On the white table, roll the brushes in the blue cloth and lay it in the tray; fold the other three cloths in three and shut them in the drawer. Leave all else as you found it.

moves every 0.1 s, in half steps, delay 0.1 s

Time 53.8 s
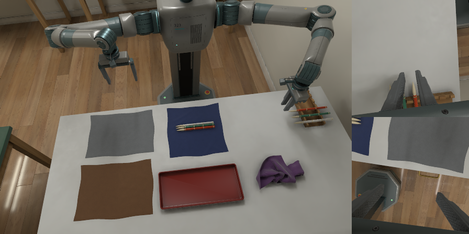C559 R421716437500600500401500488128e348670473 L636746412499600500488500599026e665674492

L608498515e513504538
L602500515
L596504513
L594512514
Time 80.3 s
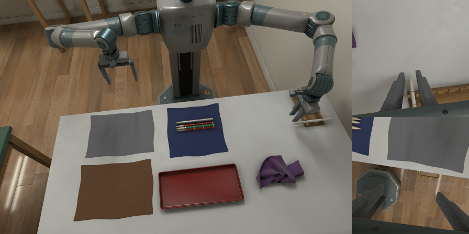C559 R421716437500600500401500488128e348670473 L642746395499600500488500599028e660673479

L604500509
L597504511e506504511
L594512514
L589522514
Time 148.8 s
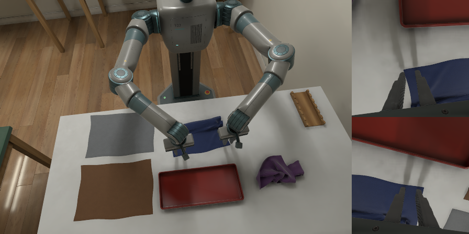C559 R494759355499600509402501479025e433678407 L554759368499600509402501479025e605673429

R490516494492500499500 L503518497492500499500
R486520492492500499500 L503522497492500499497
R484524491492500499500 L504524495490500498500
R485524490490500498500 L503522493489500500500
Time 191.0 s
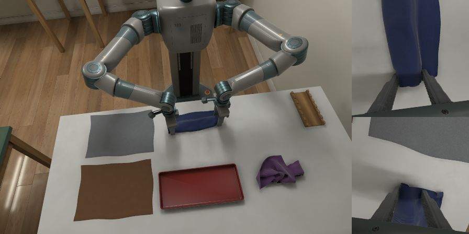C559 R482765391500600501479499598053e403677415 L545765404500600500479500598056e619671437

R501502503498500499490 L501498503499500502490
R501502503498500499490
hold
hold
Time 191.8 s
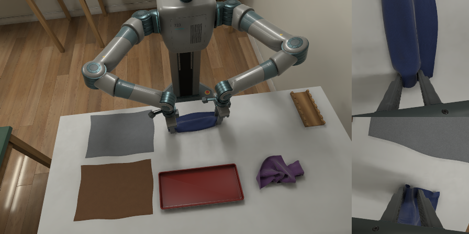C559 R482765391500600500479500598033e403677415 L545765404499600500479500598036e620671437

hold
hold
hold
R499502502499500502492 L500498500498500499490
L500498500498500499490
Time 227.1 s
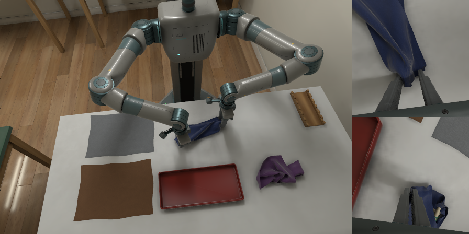C559 R496758364500600500463500593007e417674392 L550761400500600500488500599038e629668422

L498446516
L498452516e501468509
L497458514
L498472510
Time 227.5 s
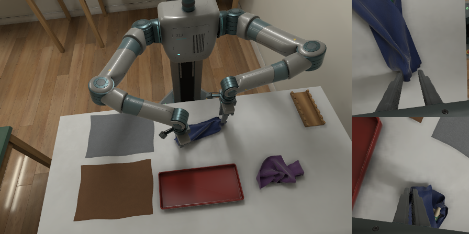C559 R496758364500600500463500593007e417674392 L550753402500600500488500599038e629663424

hold
hold
hold
hold
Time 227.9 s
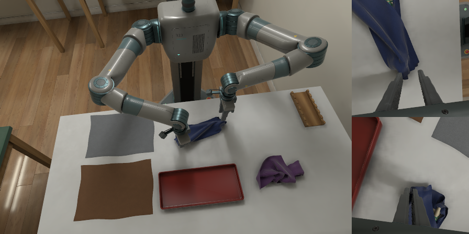C559 R496758364500600500463500593007e417674392 L550751402500600500488500599038e629662424

L494506504500496500500
L488514508500490500495
L481524514500484500500
L476528516500478500495
L474532517500476500500
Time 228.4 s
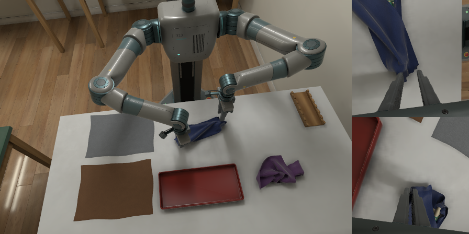C559 R496758364500600500463500593007e417674392 L548754404500600500481500598029e627663422

L474532516500476500500
L477532514500480500500
L483530510500486500500
L489528506
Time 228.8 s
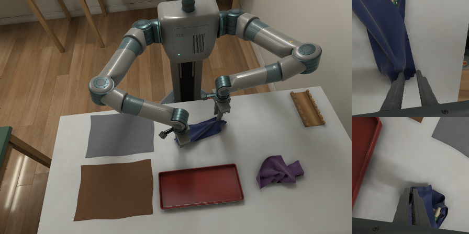C559 R496758364500600500463500593007e417674392 L544759406500600500469500595029e624666419

L493528506
L497528503
L499526502
L499522502
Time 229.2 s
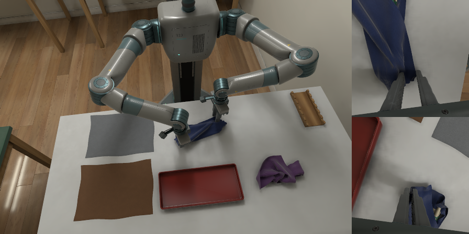C559 R496758364500600500463500593007e417674392 L543764406500600500468500595029e623670418

L499516502
L499510502500498500497
hold
L500506504500500500500
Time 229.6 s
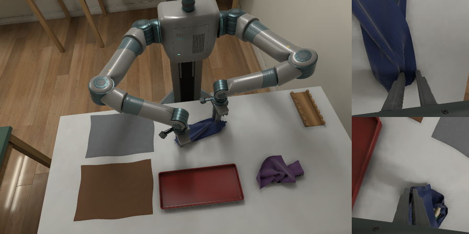C559 R496758365500600500463500593007e417674392 L543765406500600500468500595026e622671417

hold
hold
hold
hold
hold
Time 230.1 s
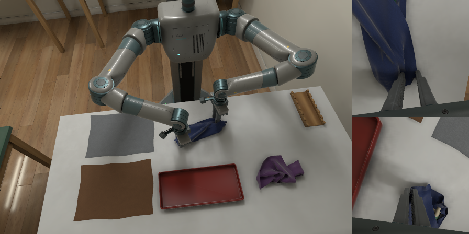C559 R496758364500600500463500593007e417674392 L543765406500600499468501595026e622671417

L502506501502500501496
L503506499502500501490
hold
L501504496502498501494e498500499
hold
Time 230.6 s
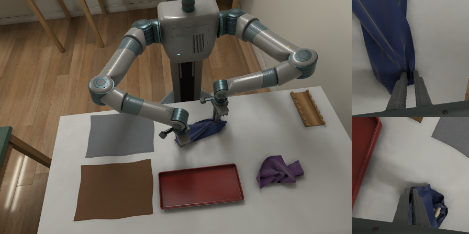C559 R496758365500600500463500593007e417675392 L543765405500600499468501595011e623671418

L501504496502500501497
L504506495
L504506495
hold
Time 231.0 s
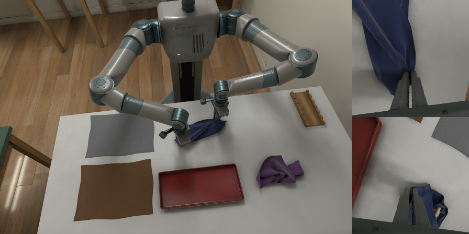C559 R496758365500600500463500593007e417675392 L543765405500600500468500595007e623670418

hold
hold
hold
hold
hold
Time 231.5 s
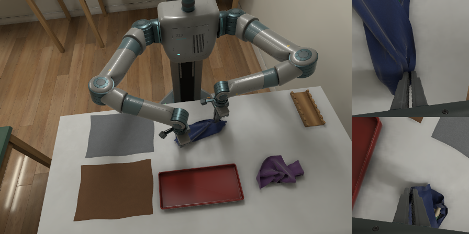C559 R496758365500600500463500593007e417675392 L543765404500600500468500595007e623670418

hold
hold
hold
hold
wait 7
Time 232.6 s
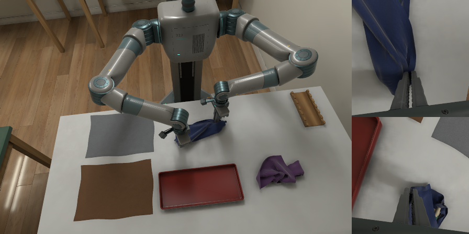C559 R496758365500600500463500593007e417675392 L543765404500600500468500595007e623670418

hold
hold
hold
hold
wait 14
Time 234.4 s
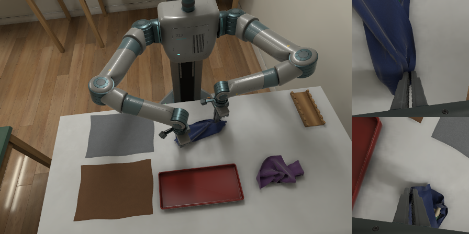C559 R496758365500600500463500593007e417675392 L543765404500600500468500595007e623670418

hold
hold
hold
hold
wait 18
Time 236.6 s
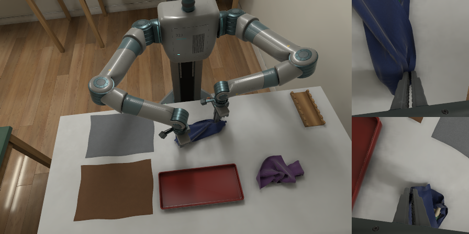C559 R496758365500600500463500593007e417675392 L543765404500600500468500595007e623670418

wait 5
L503498499
R500496500 L503490497
L501480496
R499494502 L500472496498500499495
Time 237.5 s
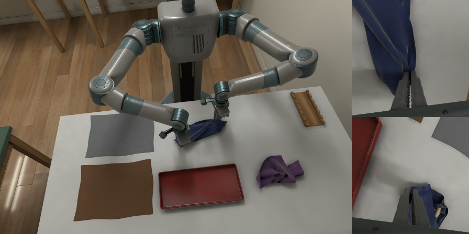C559 R496758364500600500463500593007e417674392 L544764404500600500468500595005e623670418

R501494503 L500464496
R500492504 L500462496
L500460494
R499494502 L501462492
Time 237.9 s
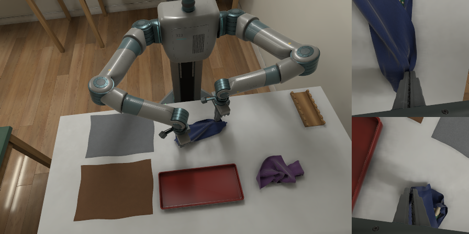C559 R496757364500600500463500593007e417674392 L544759403500600499468501595002e623666419

R499494502 L503460488
R499494502500502500500 L502460484500502500500
R499494502500504500500 L504458478500504500500
R499494502500508500500 L507458473500506500500
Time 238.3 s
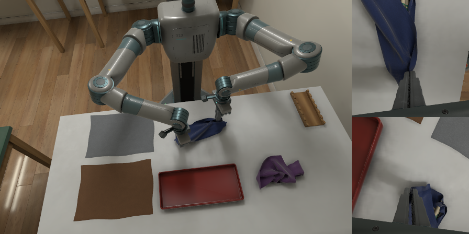C559 R496757364500600500463500593007e417674392 L544753400500600500469500595002e624663420

R500494500500508500500 L511458468500508500500
R502494501500510500500 L512460464500510500500e501478507
R501494503500510500500 L512466464500510500500e500484504
R501496503498510499500 L511472461500510500500
